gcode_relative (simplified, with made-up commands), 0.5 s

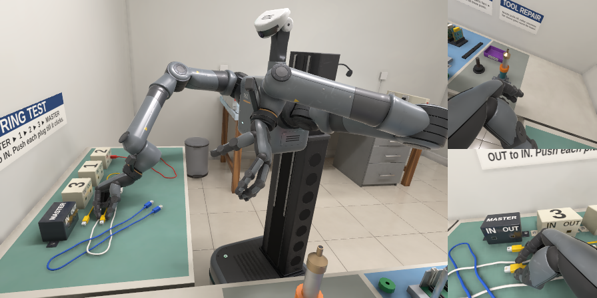R 669 99 15, 25 58 -78, 84 -53 -13, 0, tips 16 35 123, 24 58 126, 6 44 72, -13 40 64. L 392 374 251, 78 -12 -62, 18 -90 40, 96, tips 17 13 122, 29 -106 123, 6 -107 125, -18 -107 121. Base. Camera 615 848 506, -38 -85 -36, -92 38 5

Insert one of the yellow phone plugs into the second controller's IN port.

T1 G91 G1 X-3.7 Y-16.0 Z26.7 A1.8 B-0.7 C-5.0 S0.0
T1 M100 (middle) 0.0 0.1 -4.1
T1 M100 (ring) -0.1 0.5 -4.1
T2 G91 G1 X0.3 Y-0.4 Z-0.2
M100 (base) -0.1 0.0 0.1
